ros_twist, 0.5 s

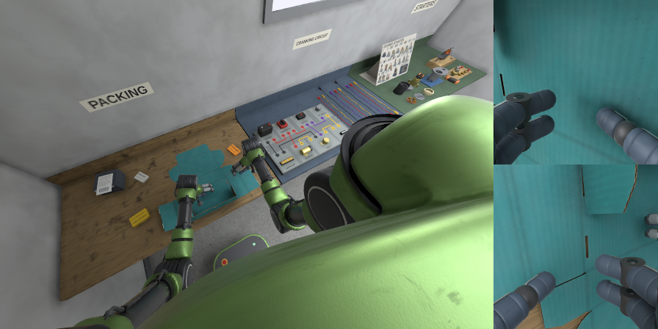R 490 -192 74, 4 59 -81, -1 81 59, 32, tips 0 -25 146, 12 24 146, -12 24 147. L 485 6 31, 8 -50 -86, 6 87 -49, 33, tips 0 26 145, 12 -24 147, -12 -24 147. Base. Camera 88 -33 920, 44 -24 -87, -48 -88 0

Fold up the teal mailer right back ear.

right_twist: {linear: {x: 0.107, y: -0.005, z: -0.068}, angular: {x: 0.00, y: 0.05, z: 0.00}}
right_gripper: {position: 0.032}
right_thumb: {thumb_x: 0.000, thumb_y: 0.000, thumb_z: 0.000}
right_index: {index_x: 0.000, index_y: 0.000, index_z: 0.000}
right_middle: {middle_x: 0.000, middle_y: 0.000, middle_z: 0.000}
left_twist: {linear: {x: 0.001, y: 0.000, z: 0.000}, angular: {x: 0.00, y: 0.00, z: 0.00}}
left_gripper: {position: 0.054}
left_thumb: {thumb_x: 0.000, thumb_y: 0.000, thumb_z: 0.000}
left_index: {index_x: 0.000, index_y: 0.000, index_z: 0.000}
left_middle: {middle_x: 0.000, middle_y: 0.000, middle_z: 0.000}
cmd_vel: {linear: {x: 0.000, y: 0.000}, angular: {z: 0.000}}
